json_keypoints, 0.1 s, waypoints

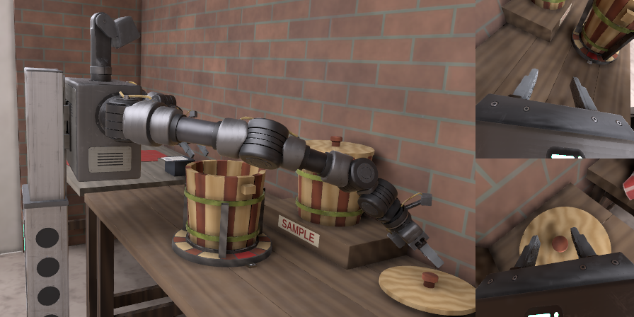R 725 -713 879, 67 -30 -68, -41 -91 0, 58. L 441 161 976, 28 -76 -59, -94 -35 0, 62. Base. Camera -197 -1457 1311, 44 88 -20, 90 -44 6
{"right": {"points": [645.4, -677.0, 960.6, 741.6, -677.1, 878.8, 709.4, -748.7, 878.7]}, "left": {"points": [406.6, 251.6, 1046.6, 402.6, 146.3, 976.1, 479.0, 175.0, 976.0]}, "base": [0.0, 0.0, 0.000]}

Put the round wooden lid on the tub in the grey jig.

{"right": {"points": [644.8, -680.9, 920.6, 740.8, -681.0, 838.6, 708.7, -752.6, 838.5]}, "left": {"points": [406.2, 251.1, 1046.7, 402.7, 146.0, 976.0, 478.8, 175.3, 975.7]}, "base": [-0.1, 0.0, 0.000]}
